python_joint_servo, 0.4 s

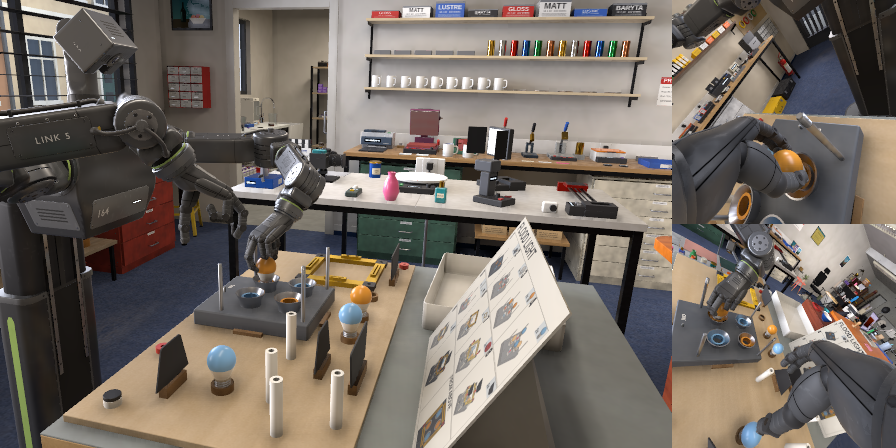R joints 123 72 -108 110 108 -62 -6, 484 -263 250, 0 0 -100, 73 68 0, 68, tips 13 -1 105, 20 80 105, 5 79 105, -8 34 55, -18 33 50. L joints 92 25 -99 85 129 -70 -76, 462 10 103, -1 0 -100, 59 81 -1, 30, tips 22 -19 104, 20 -60 105, 5 -63 105, -8 -36 47, -19 -35 43. Torso joints 735. Base. Camera 859 -965 476, -23 94 -26, 97 25 3
right.servo_j([2.142, 1.253, -1.881, 1.923, 1.877, -1.084, -0.103])
right.gripper.move(0.068)
right.move_thumb(0.013, -0.001, 0.105)
right.move_index(0.020, 0.080, 0.105)
right.move_middle(0.005, 0.079, 0.105)
right.move_ring(-0.008, 0.034, 0.055)
right.move_little(-0.018, 0.033, 0.050)
left.servo_j([1.600, 0.444, -1.728, 1.492, 2.247, -1.215, -1.322])
left.gripper.move(0.030)
left.move_thumb(0.022, -0.019, 0.104)
left.move_index(0.020, -0.060, 0.105)
left.move_middle(0.005, -0.063, 0.105)
left.move_ring(-0.008, -0.036, 0.047)
left.move_little(-0.019, -0.035, 0.043)
torso.move(0.735)
base.move(0.000, 0.000, 0.000)

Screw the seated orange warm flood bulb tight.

right.servo_j([2.072, 1.113, -1.884, 1.852, 1.860, -0.999, -0.070])
right.gripper.move(0.058)
right.move_thumb(0.013, 0.004, 0.105)
right.move_index(0.020, 0.075, 0.105)
right.move_middle(0.005, 0.074, 0.105)
right.move_little(-0.017, 0.033, 0.050)
left.servo_j([1.607, 0.436, -1.725, 1.478, 2.243, -1.216, -1.319])
left.gripper.move(0.017)
left.move_thumb(0.022, -0.018, 0.104)
left.move_index(0.020, -0.061, 0.105)
left.move_middle(0.005, -0.064, 0.105)
left.move_ring(-0.008, -0.036, 0.046)
left.move_little(-0.018, -0.035, 0.043)
